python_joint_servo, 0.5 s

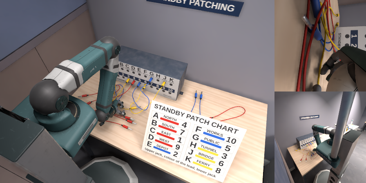R joints 3 89 124 -88 -55, 412 -38 5, 43 -51 -74, 79 61 4, 15, tips 17 26 106, 18 68 108, 6 44 74. Torso joints 792. Base. Camera -149 -433 963, 58 30 -76, 42 -91 -5
arm.servo_j([0.054, 1.552, 2.161, -1.533, -0.952])
arm.gripper.move(0.015)
arm.move_thumb(0.017, 0.026, 0.106)
arm.move_index(0.018, 0.068, 0.108)
arm.move_middle(0.006, 0.044, 0.074)
torso.move(0.792)
base.move(0.000, 0.000, 0.000)

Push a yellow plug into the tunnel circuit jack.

arm.servo_j([0.135, 1.492, 2.248, -1.603, -1.004])
arm.gripper.move(0.014)
arm.move_thumb(0.017, 0.026, 0.107)
